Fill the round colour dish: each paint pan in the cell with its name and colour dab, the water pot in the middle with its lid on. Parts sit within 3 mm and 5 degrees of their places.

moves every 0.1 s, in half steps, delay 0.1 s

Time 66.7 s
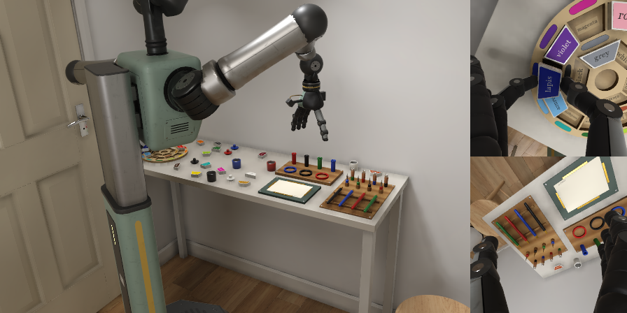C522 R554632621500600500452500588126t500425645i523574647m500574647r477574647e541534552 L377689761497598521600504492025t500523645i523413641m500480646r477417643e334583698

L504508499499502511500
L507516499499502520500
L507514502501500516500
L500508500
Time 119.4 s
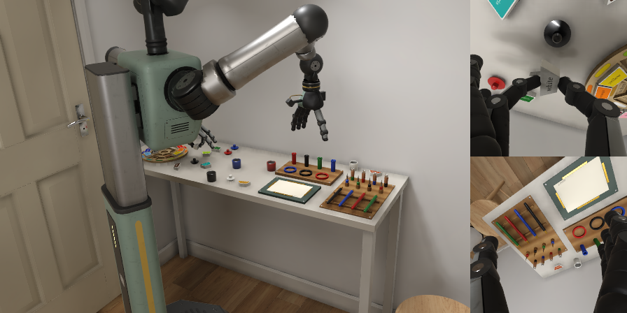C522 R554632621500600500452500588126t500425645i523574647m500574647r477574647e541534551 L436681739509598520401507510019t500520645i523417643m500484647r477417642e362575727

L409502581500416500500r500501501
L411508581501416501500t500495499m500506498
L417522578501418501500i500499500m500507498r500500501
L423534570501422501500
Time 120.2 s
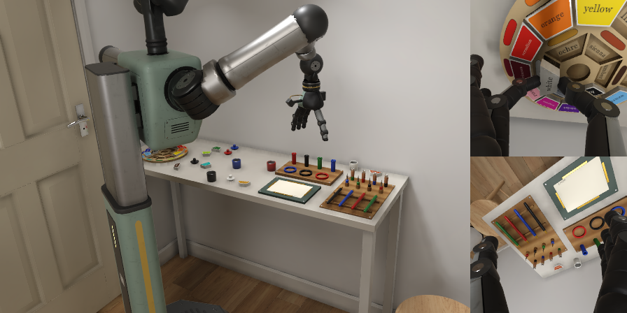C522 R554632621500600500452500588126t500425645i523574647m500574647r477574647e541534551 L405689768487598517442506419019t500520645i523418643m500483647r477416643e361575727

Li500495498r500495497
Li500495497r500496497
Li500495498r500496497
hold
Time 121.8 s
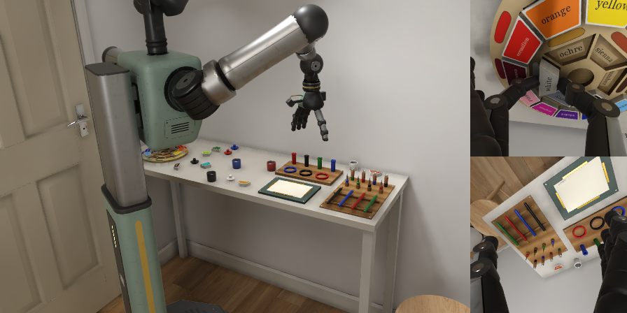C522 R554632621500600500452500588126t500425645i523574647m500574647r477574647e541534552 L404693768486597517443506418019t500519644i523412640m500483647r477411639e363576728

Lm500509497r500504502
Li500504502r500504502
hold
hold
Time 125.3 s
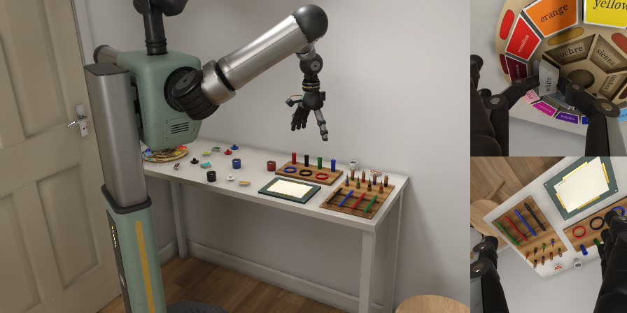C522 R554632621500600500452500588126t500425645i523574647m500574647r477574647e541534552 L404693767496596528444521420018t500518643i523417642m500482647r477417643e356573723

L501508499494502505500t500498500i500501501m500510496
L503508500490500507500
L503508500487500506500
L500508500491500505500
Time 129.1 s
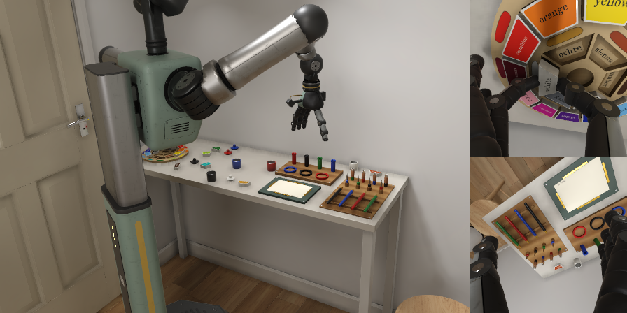C522 R554632621500600500452500588126t500425645i523574647m500574647r477574647e541534552 L404693768491597521443512419019t500518643i523418643m500482646r477417643e359574725

L497508494517500489500
L497512497
L499512499499500501500
L500512500493500504500
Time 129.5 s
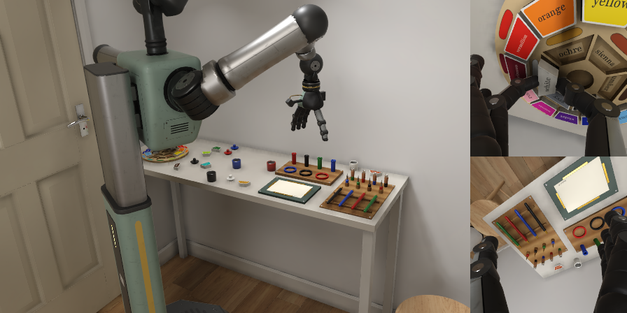C522 R554632621500600500452500588126t500425645i523574647m500574647r477574647e541534552 L404693767496595530444522420018t500517643i523418643m500481646r477417643e356573723

L501514501490500507500
L501514501488500508500
L503512500491500505500
hold
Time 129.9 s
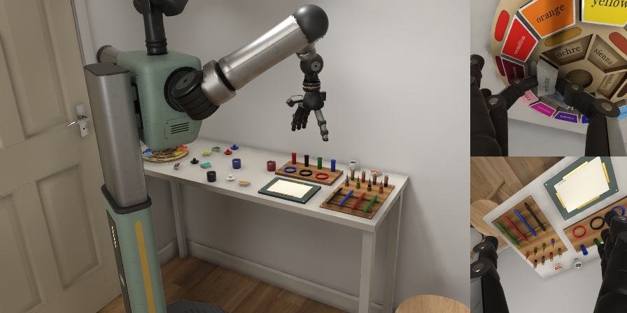C522 R554632621500600500452500588126t500425645i523574647m500574647r477574647e541534552 L404693767491597522443513419018t500516642i523418643m500481646r477417643e360574726

hold
hold
Lm500506499
L501510499t500501500m500501500
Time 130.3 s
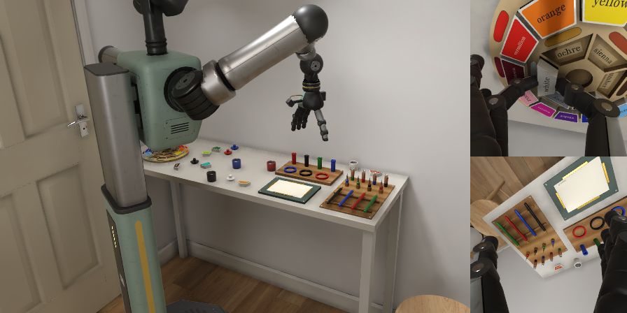C522 R554632621500600500452500588126t500425645i523574647m500574647r477574647e541534552 L404693767490597522443512419018t500516642i523418643m500481647r477417643e360574726

L501512499m500499500
L503514500
L501512499t500502501m500500499
L503508497t500503501m500500499
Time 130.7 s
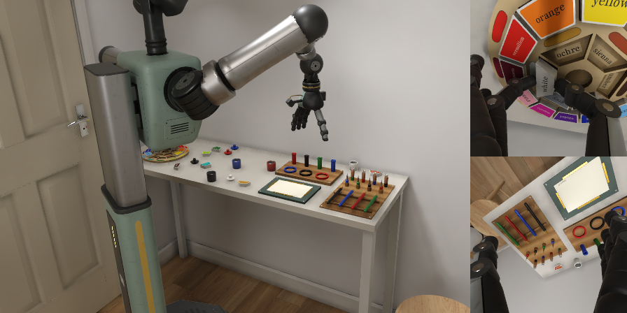C522 R554632621500600500452500588126t500425645i523574647m500574647r477574647e541534552 L404694767490597521443512419021t500516641i523418643m500478647r477417643e361575726

L502496496t500508502i500499499m500496499r500499499
L503480494499500499500t500512504i500489494r500490494
L516470488495492494500t500514504i500486492r500485491
L538468479491484487500t500507502i500487491r500485490
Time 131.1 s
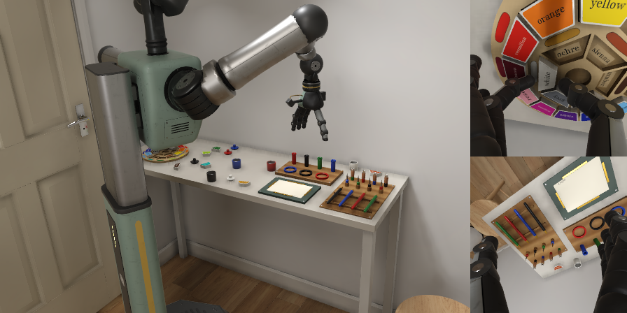C522 R554632621500600500452500588126t500425645i523574647m500574647r477574647e541534552 L406691766492598519445512417033t500525644i523409639m500474646r477409638e359574725

L569476466484474477500i500491493r500490492
L595486456477468466500i500493494r500495495
L610494451476464459500i500492493r500493494
L611502450478464458500
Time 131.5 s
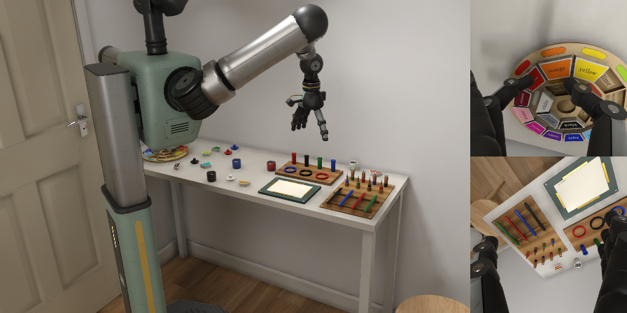C522 R554632621500600500452500588126t500425645i523574647m500574647r477574647e541534551 L425688758511599506468509406037t500528645i523401633m500474646r477402633e361575726

L607510451482464457500r500496496
L597516455488466460500r500498498
L570514464491474470500i500496496
L544510477495482480500
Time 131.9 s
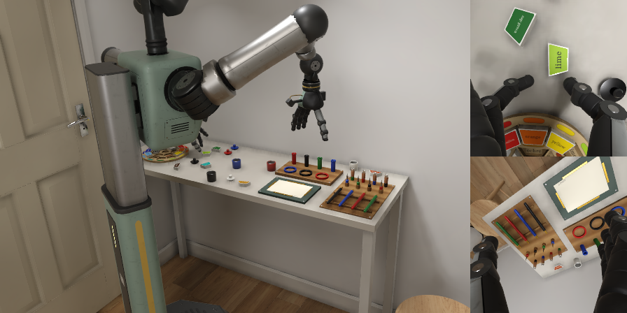C522 R554632621500600500452500588126t500425645i523574647m500574647r477574647e541534551 L446690749537593501493504400037t500528645i523400632m500474646r477398629e363576727

L522504488498490489500
hold
hold
L497500497
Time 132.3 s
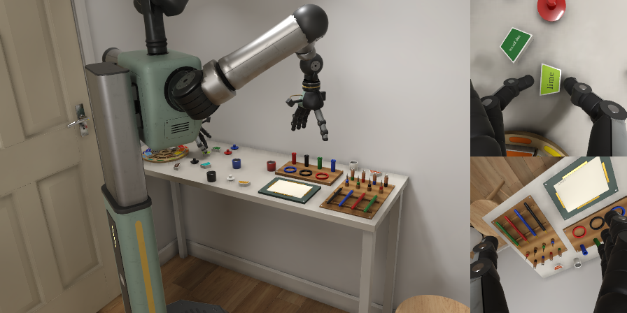C522 R554632621500600500452500588126t500425645i523574647m500574647r477574647e541534551 L449691747541591502498503400037t500528645i523400631m500474646r477397629e363577728

L497502497t500499500i500498498m500501500
L500512494503500500500t500496500m500504500
L502524493
L500522494t500496500i500497497m500504500
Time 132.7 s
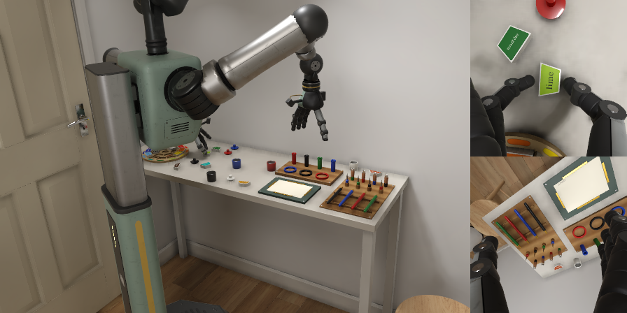C522 R554632621500600500452500588126t500425645i523574647m500574647r477574647e541534551 L449694747541591503498504400032t500526645i523401632m500477646r477397629e365577728

L497512497t500496500m500504500
L499504499t500496500m500504500
L500500497t500496500m500504500
Lt500499500i500497497m500503499r500501501
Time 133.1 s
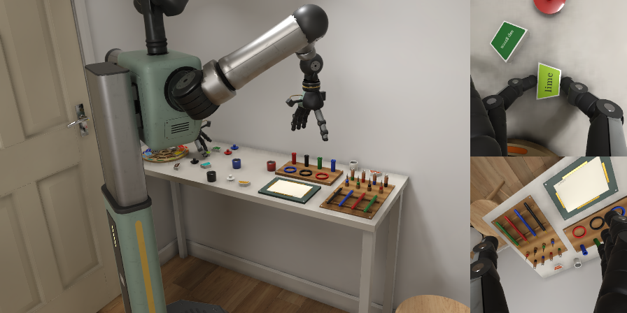C522 R554632621500600500452500588126t500425645i523574647m500574647r477574647e541534551 L449696747541591503498504400026t500523645i523401632m500479647r477397629e366578729

L500496497t500496499i500500499m500508498r500506505
L499484499i500503502m500508497
L499470499500504500500t500495498i500504503m500509497r500506505
L489460497500522500500i500503502m500508498r500506505e482494489
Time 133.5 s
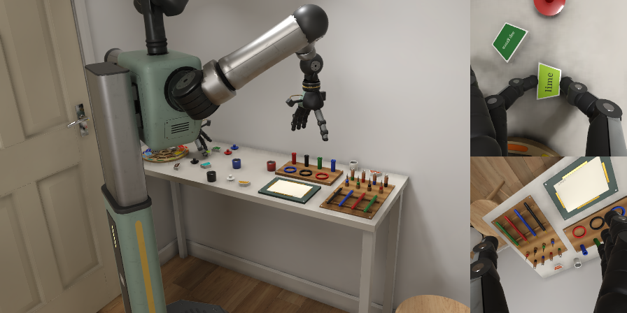C522 R554632621500600500452500588126t500425645i523574647m500574647r477574647e541534551 L449693747541591502497504400025t500523645i523407637m500480646r477403633e364577728

L479458495501544501500t500494498r500506505e481496488
L463466495501570501500i500499499r500507505e489498497
L452478495500592500500r500504503
L448490496500600500500
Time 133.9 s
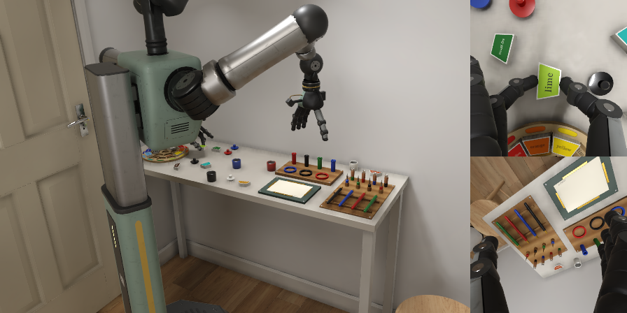C522 R554632621500600500452500588126t500425645i523574647m500574647r477574647e541534552 L442686746537591483450505414025t500522644i523412641m500480646r477409639e361576726

L446498495500604503500
L447498492500604503500
L447500489500606503500
L447500489501604501500t500495499i500497498r500499499
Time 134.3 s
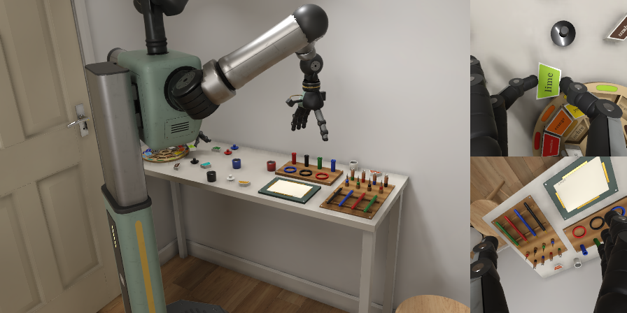C522 R554632621500600500452500588126t500425645i523574647m500574647r477574647e541534551 L430686744514591462403504474025t500522644i523412641m500480647r477409639e370578732

L447500489501602501500
L445502488500604503500
L447504486500602503500r500502501
L448510488500604503500r500504502
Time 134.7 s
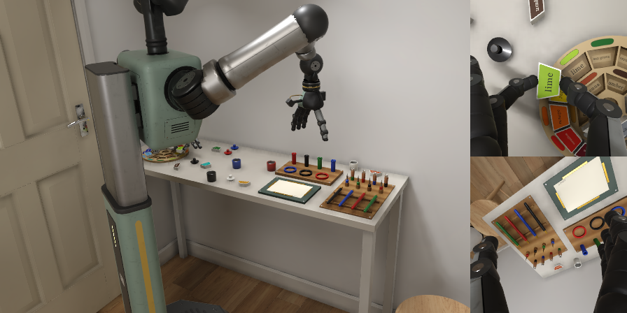C522 R554632621500600500452500588126t500425645i523574647m500574647r477574647e541534551 L418686742484591462412504548025t500522645i523412640m500480647r477409639e378581735

L451514488503600503500
L464514490501580501500r500504502
L478508493501552501500r500505502
L487504495501528501500
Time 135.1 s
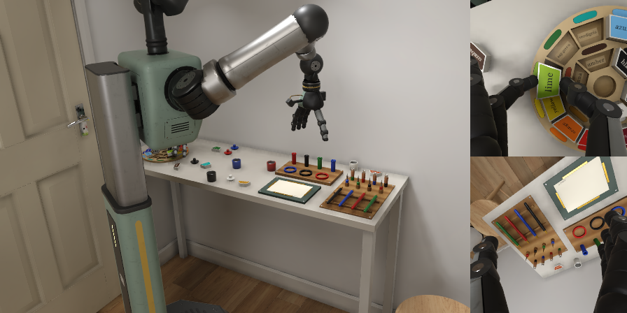C522 R554632621500600500452500588126t500425645i523574647m500574647r477574647e541534551 L409689741465591478454504589025t500522645i523412640m500480647r477415641e379583735

hold
hold
hold
L501504501487498495500
L503512503478498490500
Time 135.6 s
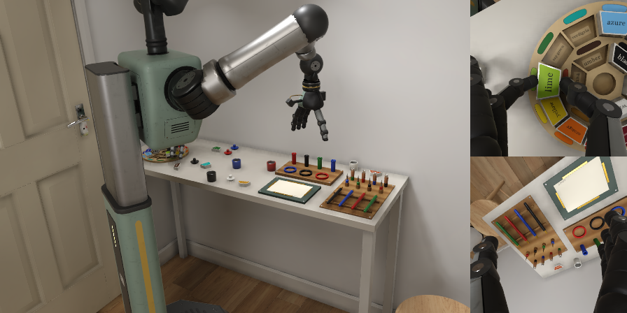C522 R554632621500600500452500588126t500425645i523574647m500574647r477574647e541534551 L409690741464591479458504590025t500522645i523412640m500480647r477418642e379583735

L501512501483500494500
L499508499
L499504499504500502500
L499502499508500503500
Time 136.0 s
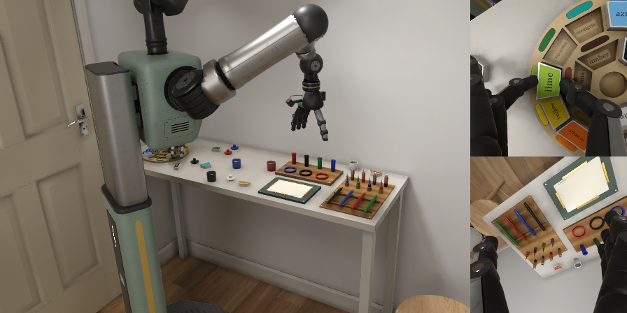C522 R554632621500600500452500588126t500425645i523574647m500574647r477574647e541534551 L409692742467590470458515589025t500522645i523412640m500480647r477418642e381584736

L497502497511500506500
L499504496514500506500
L499502496510500505500
hold
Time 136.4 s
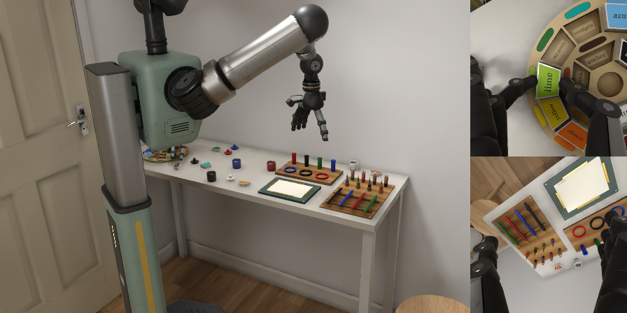C522 R554632621500600500452500588126t500425645i523574647m500574647r477574647e541534552 L409693742463590478457505590025t500521644i523412640m500479647r477418642e381584736

hold
L499498499
hold
hold
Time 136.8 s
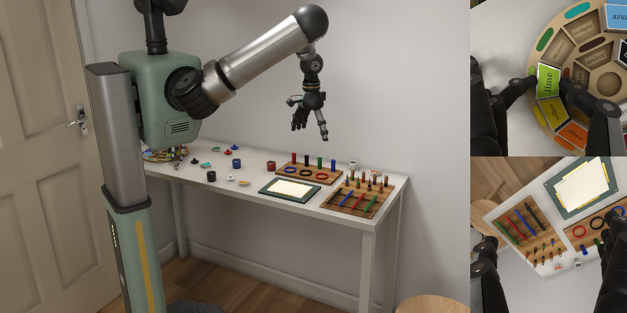C522 R554632621500600500452500588126t500425645i523574647m500574647r477574647e541534552 L409693742463590478457505590025t500521645i523412640m500479647r477418642e381584736

hold
Lt500497499r500500501
L500500497t500499500i500499499m500503499r500500501
L500502497t500501500i500499500m500499500r500501500
Lr500501500
L499502499t500501500i500499499m500499500
Lt500502500
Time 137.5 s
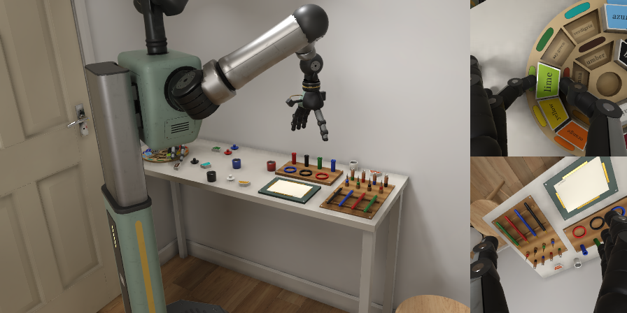C522 R554632621500600500452500588126t500425645i523574647m500574647r477574647e541534552 L409693742463590478457504590027t500522644i523412641m500478647r477418643e381584736

Lt500504501m500498500
Lt500509501i500496498m500494500r500495497
Lt500511501i500491494r500488493
Lt500512501i500489492m500497499r500484490
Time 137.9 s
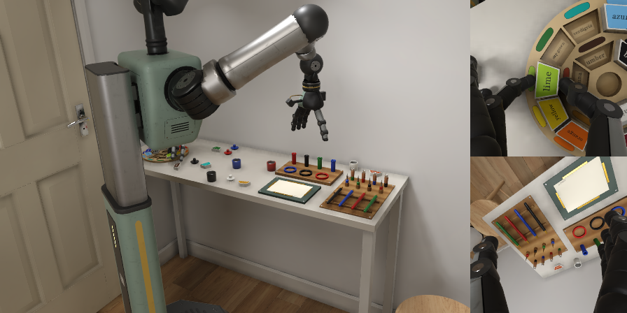C522 R554632621500600500452500588126t500425645i523574647m500574647r477574647e541534552 L409693742463590478457504590032t500523644i523410639m500474647r477416642e382584736

Lt500511501r500486491
Lt500509501i500494495r500491494
Lt500508501i500496496r500494495
Lt500500501i500497497
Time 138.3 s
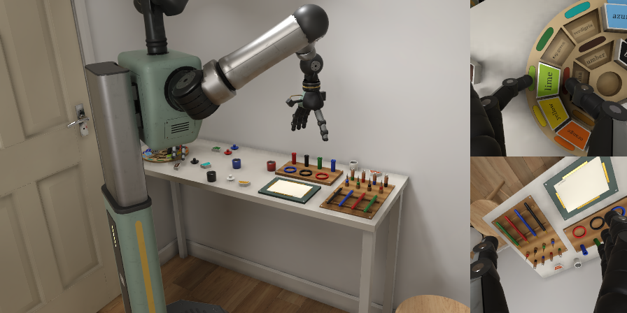C522 R554632621500600500452500588126t500425645i523574647m500574647r477574647e541534552 L409693742463590478457504590043t500533645i523400632m500472646r477400631e382585736

L499498496t500496500
Lt500495500r500497497
L500496497t500496500i500497498
L500488497t500496500
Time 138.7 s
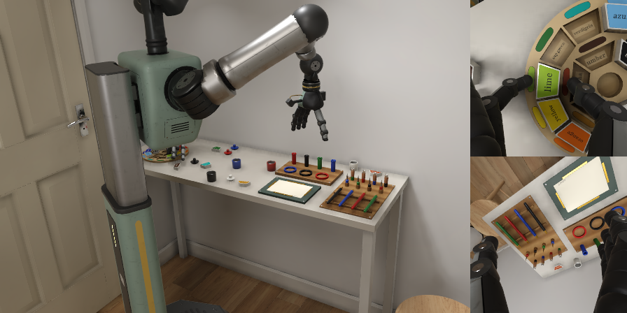C522 R554632621500600500452500588126t500425645i523574647m500574647r477574647e541534551 L409693742463590478457505590042t500531645i523401632m500472646r477400632e381584736

L500478497i500496496
L504474499501502499500t500499500i500498498e500484503
Re500500506 L517472501502510496500e510476505
L534472507503520492500e515480508
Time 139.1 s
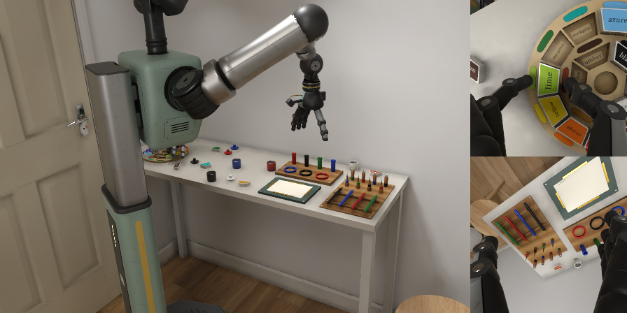C522 R554632621500600500452500588126t500425645i523574647m500574647r477574647e541533552 L410689742464591479459504591039t500529645i523398629m500472646r477400632e381581736

L563472518506536486500e525486510
L589478527507548480500e535488512
L601490530505552476500e541492512
L605494535504554475500
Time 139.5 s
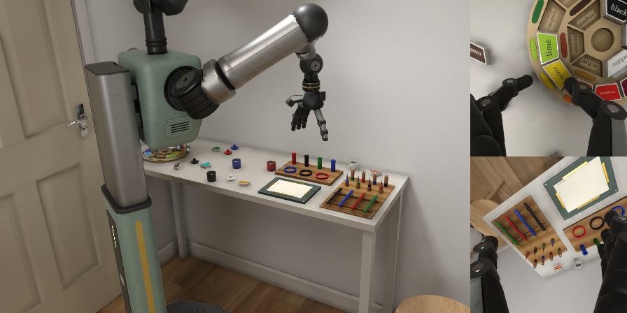C522 R554633621500600500452500588126t500425645i523574647m500574647r477574647e541534552 L425685747470595492487504599039t500529645i523398629m500472646r477400632e387579738

L606498536501554475500
L603502533498554474500
L600510533496554474500
L592520533493552477500
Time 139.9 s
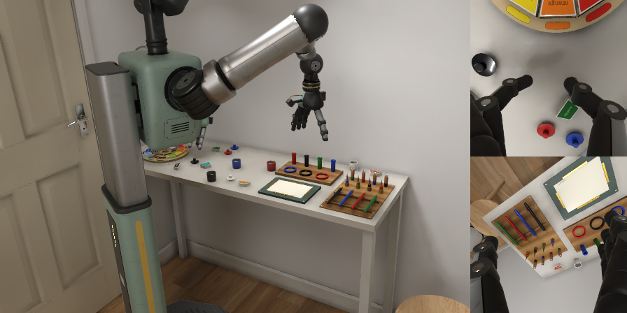C522 R554632621500600500452500588126t500425645i523574647m500574647r477574647e541534552 L448686755487599500528504596039t500529645i523398629m500472646r477400632e396579740

L570518523495540483500
L545512513498528489500
L520506504499516493500
L504500499
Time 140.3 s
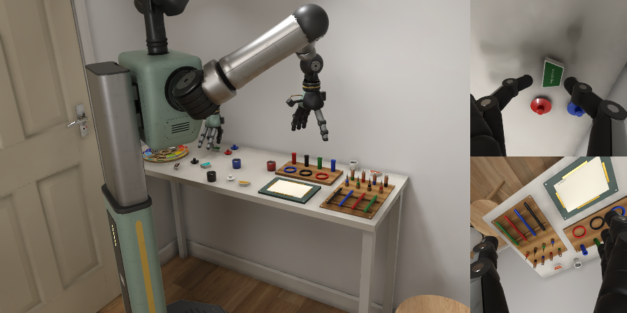C522 R555632621500600500452500588126t500425645i523574647m500574647r477574647e541534551 L462690760498600498553503585039t500529645i523398629m500472646r477400632e403580740

hold
hold
hold
hold
hold
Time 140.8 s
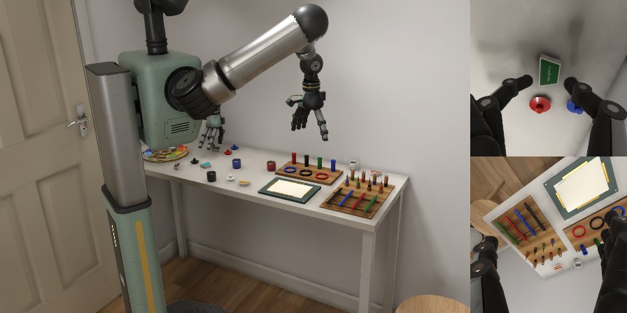C522 R554632621500600500452500588126t500425645i523574647m500574647r477574647e541534551 L462690760499600498554503584039t500529645i523398629m500472646r477400632e403580740

L497496497
hold
L500496497
hold
hold
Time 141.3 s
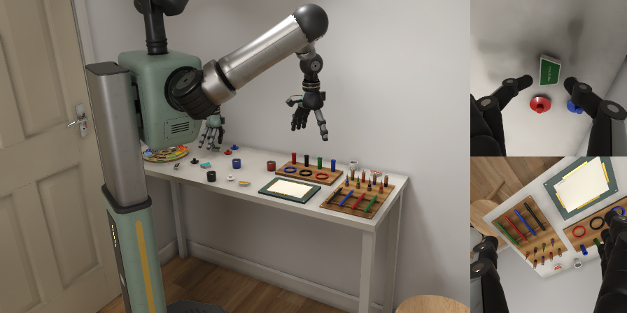C522 R554632621500600500452500588126t500425645i523574647m500574647r477574647e541534551 L462690760499600498554503584039t500529645i523398629m500472646r477400632e403580740

L499516499499500501500t500496500m500502501r500497497e520502501
L497532500t500495500m500504501e524506500
L497528500t500495500
L499514499t500495500m500506500r500497497
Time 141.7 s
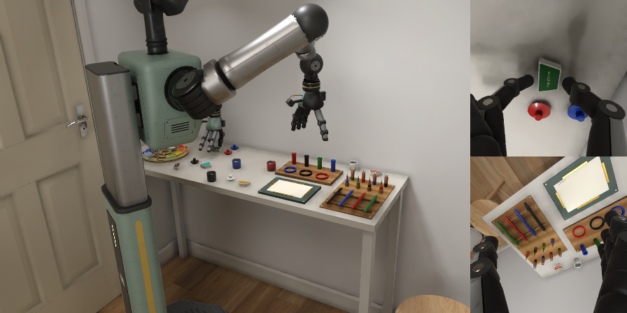C522 R554632621500600500452500588126t500425645i523574647m500574647r477574647e541534551 L462695761498600497554504584033t500525645i523398629m500475647r477401632e406581740

L499504499t500495500m500506500
Lt500495500m500506500
Lt500499499m500502499
L500494497t500496498i500502502m500507497r500498498
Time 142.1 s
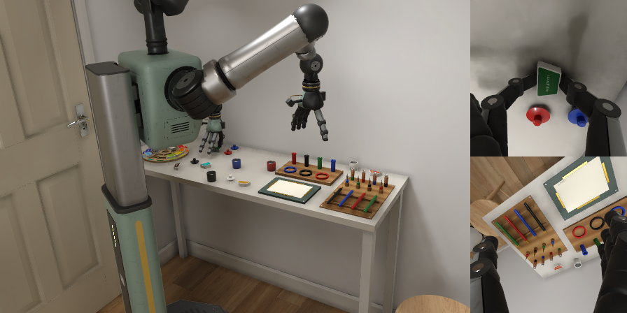C522 R554632621500600500452500588126t500425645i523574647m500574647r477574647e541534551 L462695761498600497554504584026t500522645i523398629m500479647r477401632e406581740

L500484497t500494498i500506505m500509497r500501501
L496470496m500509497r500504503
L481454491500496500500i500506505r500504503
L461444484500490500500i500506505r500504503
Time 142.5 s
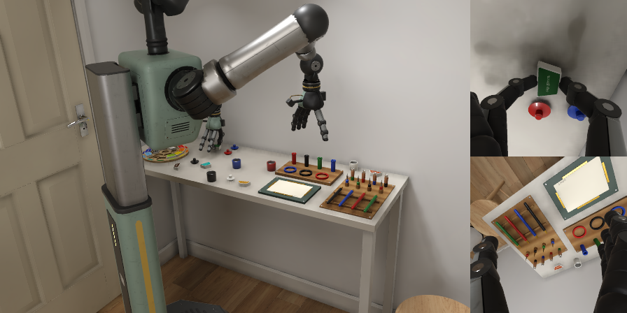C522 R555632621500600500452500588126t500425645i523574647m500574647r477574647e541534551 L461690760498600497553504585025t500522645i523403634m500479647r477405635e402579740

L433454477500484500500i500507505r500505504
L407472469500482500500
L393486465500478500500
L391494464499478501500i500504502r500501500
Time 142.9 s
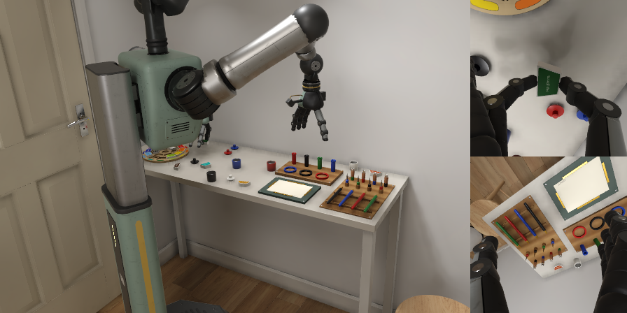C522 R554632621500600500452500588126t500425645i523574647m500574647r477574647e541534551 L443683754499600497541503591025t500522645i523410639m500479647r477409639e380578736

L393498463500478503500i500504503
L396498463501478501500i500505503
L394500464500478500500e406510442
L391504464499478501500i500500499e407514433
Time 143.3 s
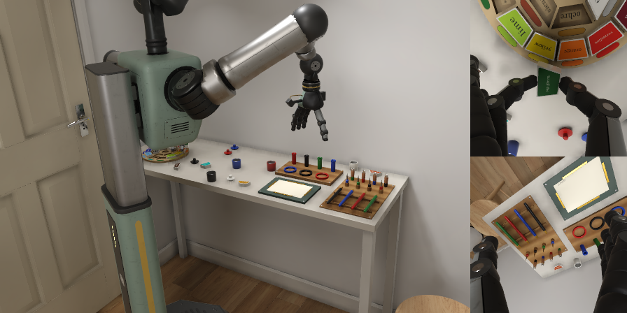C522 R554632621500600500452500588126t500425645i523574647m500574647r477574647e541534551 L419683746499600497525503597025t500522645i523415642m500479647r477414642e358580724

L397514464499480501500i500501500e422514436
L404522466499480501500
L432520476501484501500i500503501
L455514484501488501500
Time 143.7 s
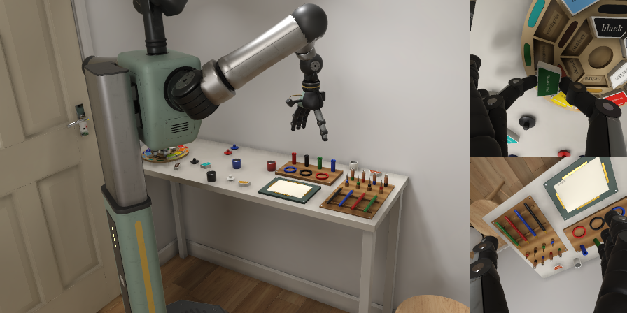C522 R554632621500600500452500588126t500425645i523574647m500574647r477574647e541534552 L400687740499600496511504599025t500522645i523416642m500479647r477414642e344581711

L479506492
hold
hold
hold
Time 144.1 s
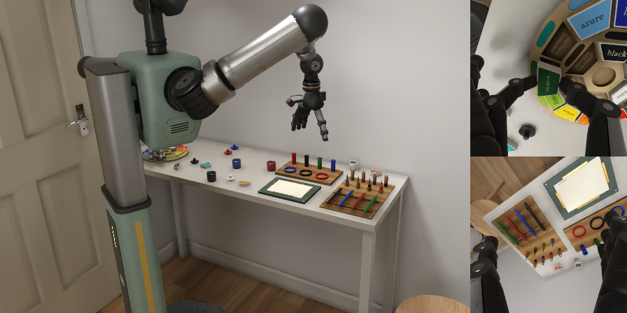C522 R554632621500600500452500588126t500425645i523574647m500574647r477574647e541534552 L397688739498600496508504600025t500522645i523418643m500479647r477414642e342581709

L501510499489500499500
L503520500479498498500
L503520500485498498500
L500510500
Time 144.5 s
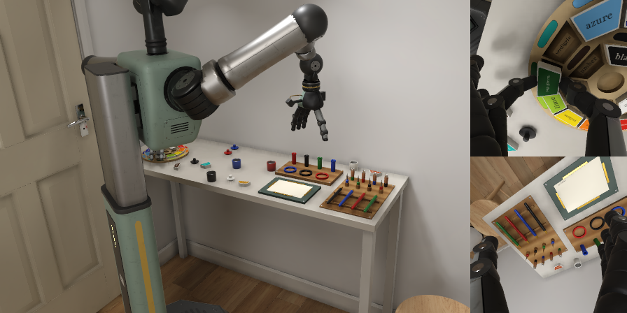C522 R554632621500600500452500588126t500425645i523574647m500574647r477574647e541534552 L398692739499599486507514599025t500522645i523418643m500479647r477414642e346581714

L499504499504502499500
L499500499510500499500
L499502496513500499500
L499502496516500499500e484504482
